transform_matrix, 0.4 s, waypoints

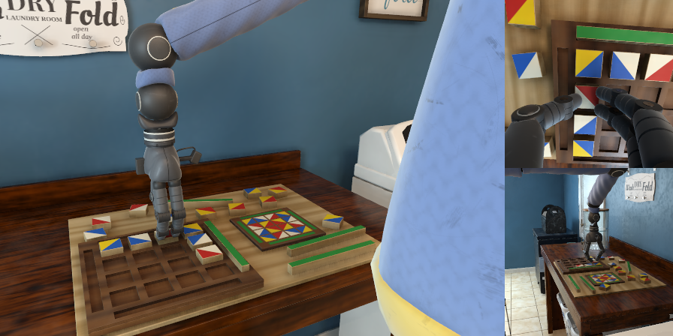R 740 -18 960, 0 0 -100, -97 25 1, 20, tips 0 -22 176, 15 20 178, -15 20 178. Base. Camera 76 325 1310, 72 -63 -29, -66 -75 1
matrix: -0.254 -0.967 -0.005 0.740 -0.967 0.254 0.002 -0.018 -0.001 0.005 -1.000 0.960; gripper: 0.020; thumb: 0.000 -0.022 0.176; index: 0.015 0.020 0.178; middle: -0.015 0.020 0.178
base: 0.000 0.000 0.000

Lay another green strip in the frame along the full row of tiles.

matrix: -0.270 -0.963 -0.006 0.744 -0.963 0.270 0.004 -0.024 -0.002 0.006 -1.000 0.972; gripper: 0.029; thumb: 0.000 -0.027 0.177; index: 0.015 0.025 0.179; middle: -0.015 0.024 0.178
